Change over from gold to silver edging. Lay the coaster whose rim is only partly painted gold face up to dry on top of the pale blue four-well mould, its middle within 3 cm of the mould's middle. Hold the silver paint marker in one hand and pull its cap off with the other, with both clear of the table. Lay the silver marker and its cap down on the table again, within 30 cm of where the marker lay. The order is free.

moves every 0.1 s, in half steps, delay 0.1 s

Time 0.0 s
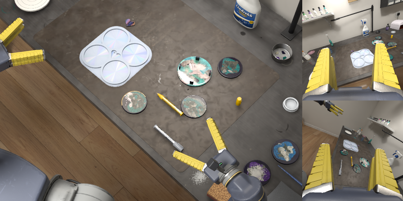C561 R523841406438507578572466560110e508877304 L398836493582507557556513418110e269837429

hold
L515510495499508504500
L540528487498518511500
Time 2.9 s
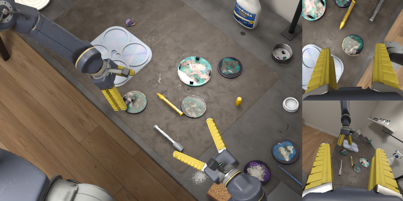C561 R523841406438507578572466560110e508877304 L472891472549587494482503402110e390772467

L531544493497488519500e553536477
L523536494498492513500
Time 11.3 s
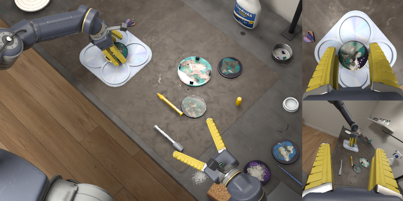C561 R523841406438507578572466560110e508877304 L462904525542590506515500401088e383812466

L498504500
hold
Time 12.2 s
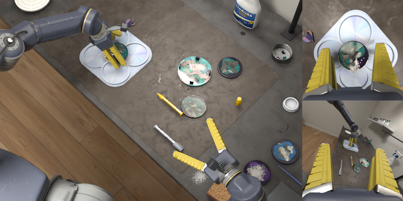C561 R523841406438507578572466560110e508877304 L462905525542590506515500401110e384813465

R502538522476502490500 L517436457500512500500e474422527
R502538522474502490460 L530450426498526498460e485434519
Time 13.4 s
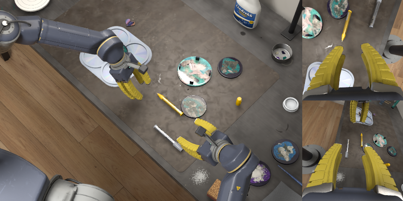C561 R524867420448561560570489571047e530863309 L486890469542588477454499411041e388796467

R493536519476502490500e526484532 L544510401497532496500
R493536519476502490500e526482534 L541520410497530496500
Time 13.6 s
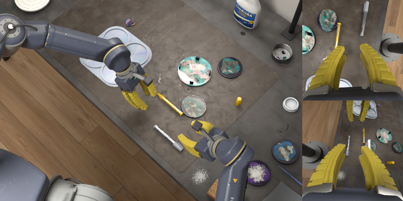C561 R523870422451566557570492571041e532862311 L490890460541587473446499416041e391797466

R493534515476502490500e524484534 L536528427499526496500
R492530514480502491500 L530534448499520496500
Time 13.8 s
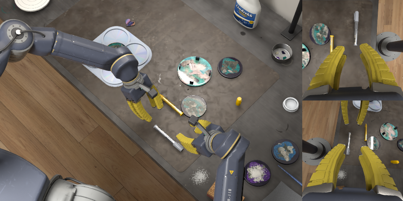C561 R523875424454573550571496571041e535861315 L494892450538586467436499423041e396800463

R490522512487500494500 L521530470500512498500
R493514507 L511522484
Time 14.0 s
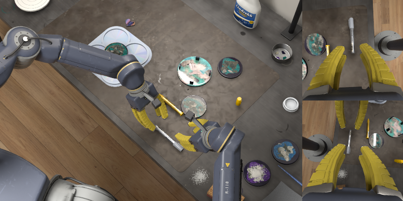C561 R522878426457578545571499570041e537859318 L498896444537586464430500429041e400804460

R496506503 L505512493
hold
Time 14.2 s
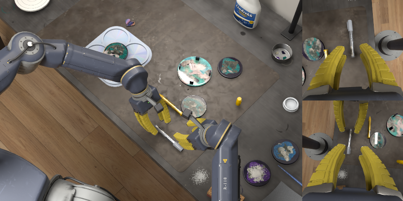C561 R521880427457580543571500571041e537859320 L499898442536586463429500430041e402807458

hold
hold
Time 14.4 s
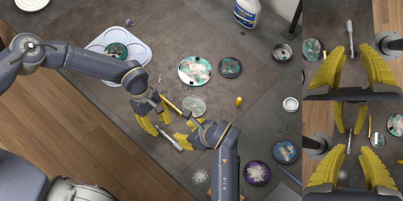C561 R521880427457580543571500571041e537859320 L500899442536586464429500430041e403807458

hold
L510518496500498500489
L517536491
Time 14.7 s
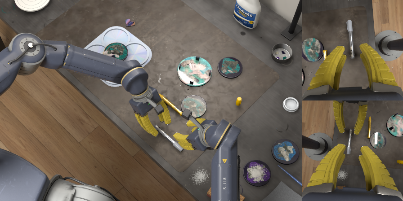C561 R521880427457580543571500571041e537859320 L500899442536586464429500429041e403808457

L516538489
L513528492
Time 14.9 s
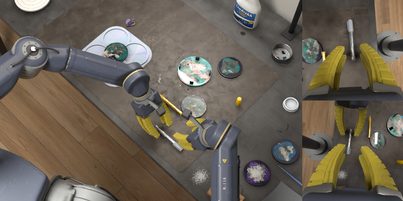C561 R521880427457580543571500571041e537859320 L502904440536586464429500429038e405812454

L508518497500498500500
L504508499
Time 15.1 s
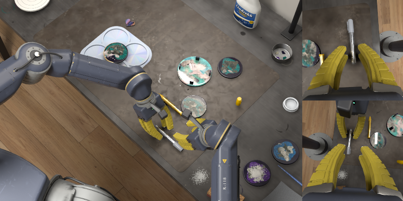C561 R521880427457580543571500571041e537859320 L503906440536586464429500429031e406813453

hold
hold
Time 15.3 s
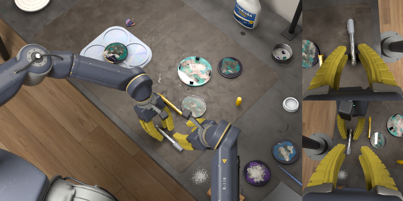C561 R521880427457580543571500571041e537859320 L503906440536586464430500429031e406814453

L500506500500500500490
L500506500500500500490
L500506500500500500490
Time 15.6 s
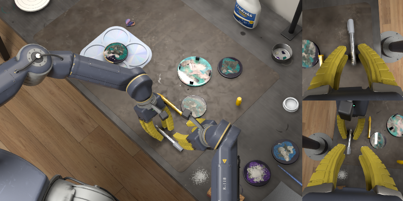C561 R521880427457580543571500571041e537859320 L503906440536586464430500429031e407814453

hold
L500506500500500498490
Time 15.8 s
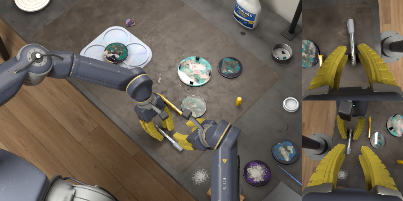C561 R521880427457580543571500571041e537859320 L503906440536586464430500429028e407814453

L500504500500500498490
L500504500500500500490
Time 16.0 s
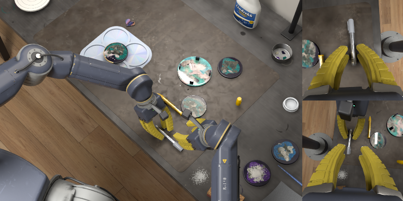C561 R521880427457580543571500571041e537859320 L503907440537586464430500429017e406814453

L500504500500500500492
hold
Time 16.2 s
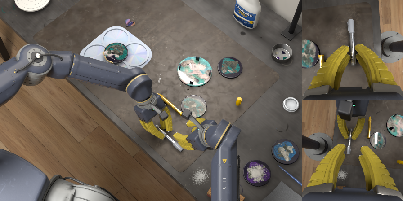C561 R521880427457580543571500571041e537859320 L503907440537586464430500429014e406814453

hold
hold
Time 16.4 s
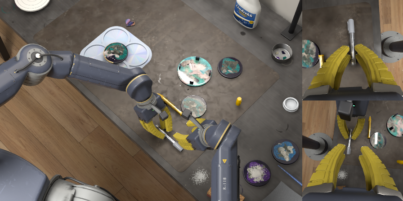C561 R521880427457580543571500571041e537859320 L503907440537586464430500429012e406814453

hold
L500482500
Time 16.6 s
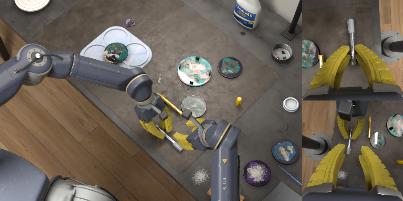C561 R521880427457580543571500571041e537859320 L503907440537586464430500429012e406814453

L502460500
L507440505498502500500
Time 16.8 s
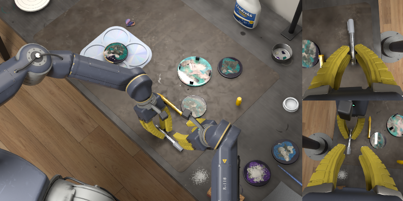C561 R521880427457580543571500571041e537859320 L503904440537586464430501428012e406811454

L511434506
L512446508
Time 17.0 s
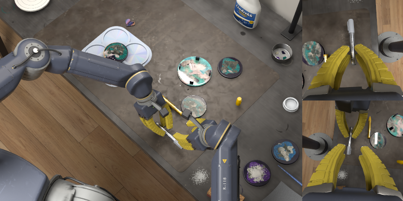C561 R521880427457580543571500571041e537859320 L504899440537586464430500429012e406808455

L511464506500502500500
L507482505
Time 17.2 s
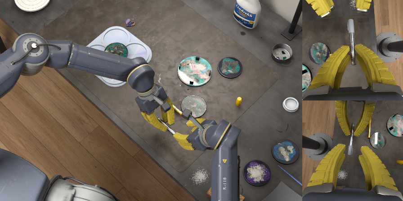C561 R521880427457580543571500571041e537859320 L505893441536586464429500429012e406804456

hold
hold
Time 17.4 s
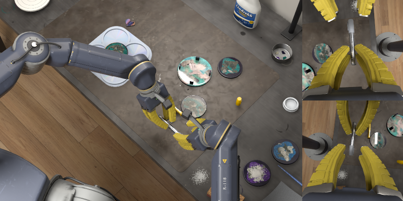C561 R521880427457580543571500571041e537859320 L506890442536586463429500430012e407803456

hold
R491516510500502500500
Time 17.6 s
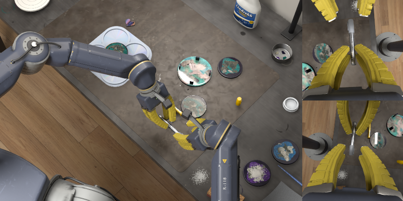C561 R521880427457580543571500571041e537859320 L506890442536586463429500430012e407803456

R481532518500504500500
R477538520
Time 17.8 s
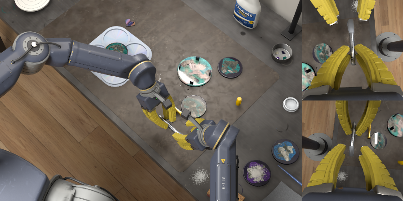C561 R519883429458580543572500570041e535861321 L506890442536586463429500430012e407803456

R481534518500502500500
R484528515
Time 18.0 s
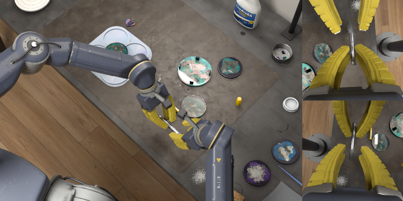C561 R517886430458580543572500569041e534862322 L506890442536586463429500430012e407803456

R490520510
R495512505
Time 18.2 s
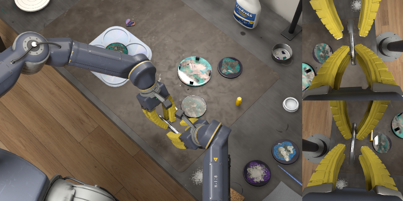C561 R515889432458580544572500569041e532864323 L506890442536586463429500430012e407803456

R498506502
hold
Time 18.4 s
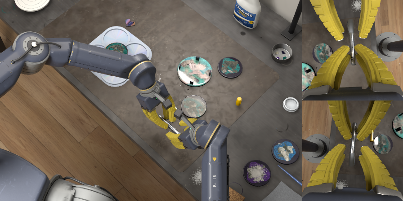C561 R515890432458580544572500569041e531865323 L506890442536586463429500430012e407803456

hold
R500500500500500500467
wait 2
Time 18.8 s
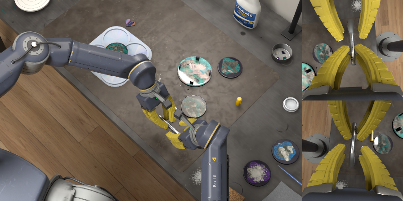C561 R515890432458580544572500569041e531865323 L506890442536586463429500430012e407803456

hold
hold
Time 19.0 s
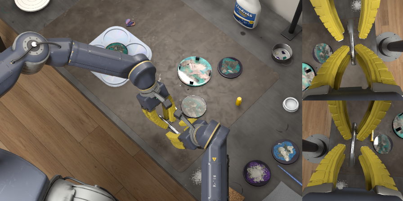C561 R515890432458580544572500569031e531865323 L506890442536586463429500430012e407803456

hold
hold
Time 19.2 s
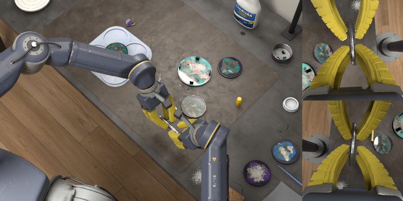C561 R515890432458580544572500569018e531865323 L506890442536586463429500430012e407803456

hold
hold
